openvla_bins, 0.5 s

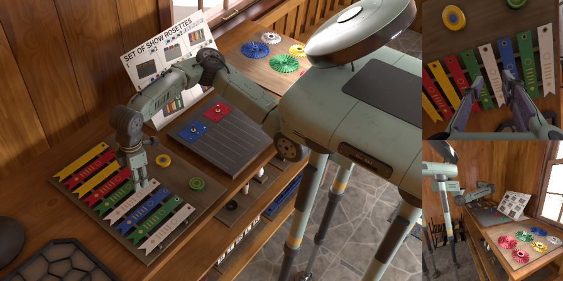R -224 117 1312, -1 69 72, 53 61 -58, 38. Base. Camera 1132, 0 -69 -72

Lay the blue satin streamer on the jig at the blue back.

150 167 129 127 90 88 81 128 128 128
